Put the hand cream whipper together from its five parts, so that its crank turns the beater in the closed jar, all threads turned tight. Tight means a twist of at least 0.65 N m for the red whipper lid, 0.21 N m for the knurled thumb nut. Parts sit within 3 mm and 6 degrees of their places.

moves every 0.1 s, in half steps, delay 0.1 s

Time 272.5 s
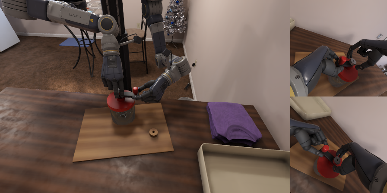C543 R475595364499600500524501403038t515520625i523572625m506573625r490540562l479539556e392526396 L491600363409541503504500600007t516468624i515439625m506455563r490457556l478458551e529612459

R500500503499416498500l500500502
R500498500502422499500r500501501
R500498500502424499500r500501501l500500502
R501500502499424498500r500501501
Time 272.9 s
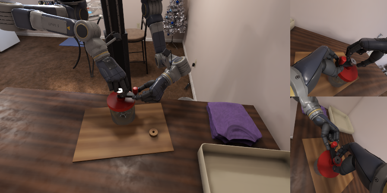C543 R475595364499600500578501438038t515520625i523573625m506573625r490539565l478539559e378537398 L491600363409541503504500600007t516468624i515438625m506455563r490457556l478458551e529612459

R500500503500424500500
R500500503500420500500r500500501
R500500503500412500500
R500500503500404500500
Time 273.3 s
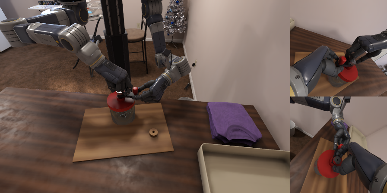C543 R475595364500600500600500500038t515520625i523573625m506573625r490540566l478539560e382553395 L491600363409541503504500600007t516468624i515438625m506455563r490457556l478458551e529612459

R500500503498400501500e586504474
R501500504498410501500
R501496504500428500500
R500496503500452500500
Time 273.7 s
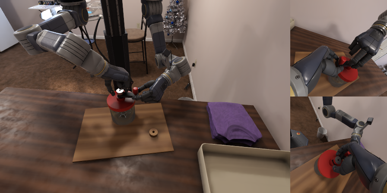C543 R475595364500600500580500560038t515520625i523573625m506573625r490540566l478539560e396554392 L491600363409541503504500600007t516468624i515439625m506455563r490457556l478458551e529612459

R498498501498478501500
hold
hold
hold
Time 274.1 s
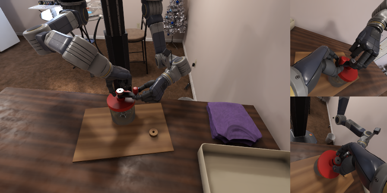C543 R475595364500600500565500576038t515520625i523573625m506573625r490540566l478539560e403553391 L491600363409541503504500600007t516468624i515438625m506455563r490457556l478458551e529612459

hold
Rt500506500i500495500m500495500
hold
Rt500506500i500495500m501495500
Rt500505500i500495500m501495500
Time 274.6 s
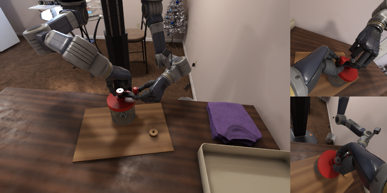C543 R475595364500600500565500576029t515525625i523568625m506569625r490540566l478539560e404553391 L491600363409541503504500600007t516468624i515438625m506455563r490457556l478458551e529612459

Rt500505499i500498500m500498500l501500499
Rt501516495i499494498m499493497r500500498l501500498
Rt502526490i499489496m499488494r500500497l501500497
Rt502523492m500488495
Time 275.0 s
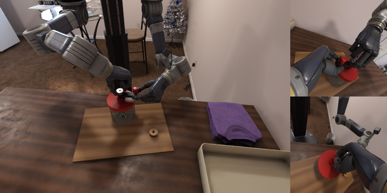C543 R475595364500600500565500576024t515528624i523566625m506567626r490540566l479539559e404553391 L491600363409541503504500600007t516468624i515438625m506455563r490457556l478458551e529612459

R500498503500514500500t502523492i499488496m500487495r500500497l501500497
R500498503500536500500r500500497e464502504
R498498504500562500500r500500497l500500498
R498498504498586501500i498489497r500500497l500500498e416506519
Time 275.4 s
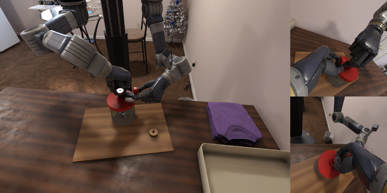C543 R475595364499600500579500562022t515530624i524565625m506567625r491540561l480539555e395554392 L491600363409541503504500600007t515468624i515438625m506455563r490457556l478458551e529612459

R500498503499598498500t503522492l500500498e413494525
R501498502499600498500t503521493m500488496r500501497l500501498
R501498502499594498500t503520493i498491497m500489496l500501498e447446522
R501498502499584498500t503520494
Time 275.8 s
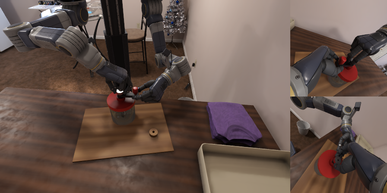C543 R475595364499600500600501493022t514529624i524565625m507567625r491540558l479540553e379548397 L491600363409541503504500600007t516468624i515438625m506455563r490457556l478458551e529612459

R500498500500578500500t503518494i498492498m499490497r499501499l500501499
R500498500502576499500e510430505
R501498502500576497500r499501499l500501499e519458497
R501500502499576498500r500501499l500501499e527510485
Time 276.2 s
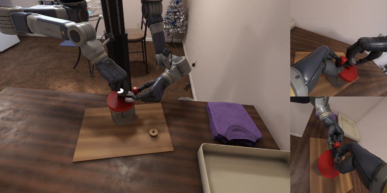C543 R475595364500600500579501438022t515529624i524566625m506567625r490541557l478541552e379535398 L491600363409541503504500600007t516468624i515438625m506455563r490457556l478458551e529612459

R500500500500584500500t502517495r500502499e546524477
R499500498500594500500
R500500500500600500500
R500500500500602500500e601486479
